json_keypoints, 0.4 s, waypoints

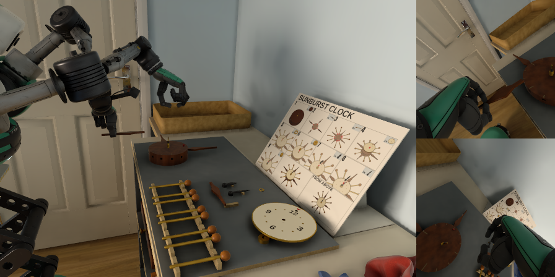R 605 79 209, 0 -26 -97, 100 -1 0, 8, tips 18 31 106, 18 63 108, 6 44 74, -10 40 66, -21 39 59. L 403 115 114, 8 8 -99, -2 -100 -8, 0, tips 18 -36 106, 19 -53 108, 7 -45 62, -10 -43 55, -22 -42 51. Base. Camera 412 -870 457, 30 89 -34, 95 -31 3
{"right": {"points": [604.8, 110.7, 324.9, 590.7, 79.4, 209.0, 618.5, 79.2, 209.1], "thumb": [18.0, 30.9, 106.4], "index": [17.9, 63.3, 108.1], "middle": [6.5, 43.9, 73.8], "ring": [-9.8, 39.8, 65.8], "little": [-21.5, 39.3, 59.3]}, "left": {"points": [393.0, 105.3, 232.8, 402.6, 104.6, 112.8, 403.0, 124.6, 114.3], "thumb": [17.5, -36.2, 105.9], "index": [19.0, -52.9, 107.6], "middle": [6.9, -44.9, 62.0], "ring": [-10.0, -43.2, 55.5], "little": [-21.9, -41.7, 50.9]}, "base": [0.0, 0.0, 0.000]}

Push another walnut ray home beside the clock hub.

{"right": {"points": [604.8, 110.5, 325.1, 590.8, 79.3, 209.3, 618.6, 79.0, 209.3], "index": [17.7, 62.6, 108.0], "middle": [6.4, 44.1, 73.5], "ring": [-9.9, 39.7, 65.8], "little": [-21.3, 39.3, 59.3]}, "left": {"points": [390.5, 110.0, 181.1, 400.1, 109.2, 61.0, 400.6, 129.1, 62.6], "thumb": [18.6, -47.8, 99.9], "index": [21.2, -42.9, 100.6], "middle": [6.9, -44.9, 63.0], "ring": [-10.1, -43.5, 55.2], "little": [-21.6, -41.7, 50.9]}, "base": [-0.2, 0.2, 0.000]}
